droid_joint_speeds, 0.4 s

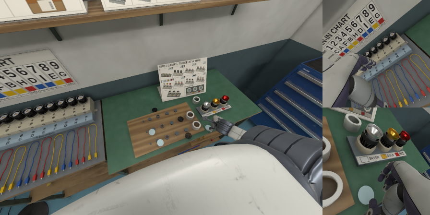R joints -44 49 6 114 1 -55 87, 297 -484 39, 4 3 -100, 64 -77 0, 25, tips 15 19 109, 16 75 108, 6 44 72, -10 40 63, -21 39 57. L joints -13 64 43 122 71 -90 13, 412 470 401, 0 0 -100, -100 0 0, 96, tips 15 12 123, 21 -106 124, 4 -106 125, -13 -107 122, -28 -104 102. Torso joints 846. Base. Head -22 55. Camera 116 -26 746, 53 -21 -82, -37 -93 0

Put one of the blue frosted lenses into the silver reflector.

[0.00, 0.01, -0.01, 0.01, -0.01, 0.00, 0.02, 0.69, 0.000, 0.000, 0.000, 0.000, 0.000, 0.000, 0.000, 0.000, 0.000, 0.000, 0.000, 0.000, -0.001, 0.000, -0.001, 0.00, 0.00, 0.01, 0.00, 0.00, 0.00, 0.00, 0.00, 0.000, 0.000, 0.000, 0.000, 0.000, 0.000, 0.000, 0.000, 0.000, 0.000, 0.000, 0.000, 0.000, 0.000, 0.000, -0.002, 0.000, 0.000, 0.000, 0.00, 0.00]
